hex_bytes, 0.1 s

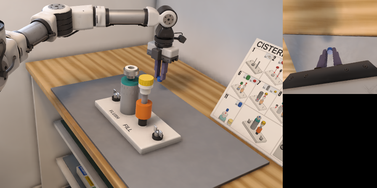R 106 523 1138, 0 100 0, 73 0 -69, 18. Base. Camera 595, 3 47 88, 100 -7 0

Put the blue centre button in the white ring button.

74183873F800800800DFA800800800
